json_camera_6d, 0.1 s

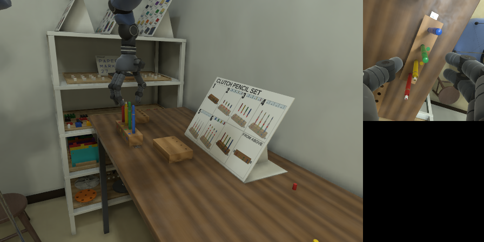R -216 -91 980, -5 97 26, -65 16 -74, 70, tips 0 -47 177, 15 45 178, -15 46 179. Base. Camera 412, 5 -95 -32
{"arm": {"position": [-0.216, -0.091, 0.980], "rotation": [0.758, 0.204, -0.620, -0.651, 0.163, -0.742], "gripper": 0.070, "thumb": [0.000, -0.047, 0.177], "index": [0.015, 0.045, 0.178], "middle": [-0.015, 0.046, 0.179]}, "base": [0.000, 0.000, 0.000]}

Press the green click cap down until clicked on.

{"arm": {"position": [-0.212, -0.100, 0.984], "rotation": [0.757, 0.224, -0.614, -0.652, 0.183, -0.736], "gripper": 0.071, "thumb": [0.000, -0.047, 0.177], "index": [0.015, 0.046, 0.178], "middle": [-0.015, 0.046, 0.179]}, "base": [0.000, 0.000, 0.000]}
